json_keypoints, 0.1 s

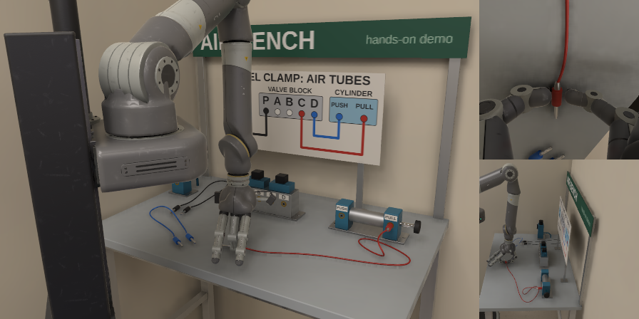R 307 195 11, -6 -9 -99, -53 -84 11, 16, tips 0 -22 158, 30 125 157, 0 17 160, -30 125 157. Base. Camera -45 -841 577, 32 91 -28, 94 -34 -3
{"arm": {"points": [314.2, 205.6, 130.5, 316.7, 210.4, 9.2, 297.5, 179.8, 13.0], "thumb": [0.0, -22.2, 157.9], "index": [30.3, 124.8, 156.8], "middle": [0.0, 17.4, 160.2], "ring": [-30.3, 124.8, 156.8]}, "base": [0.0, 0.0, 0.000]}

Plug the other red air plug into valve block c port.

{"arm": {"points": [313.9, 205.7, 123.4, 314.7, 207.4, 2.5, 299.5, 183.2, 5.5], "thumb": [0.0, -18.2, 157.9], "index": [30.3, 124.6, 157.2], "middle": [0.0, 12.4, 160.2], "ring": [-30.3, 124.6, 157.2]}}
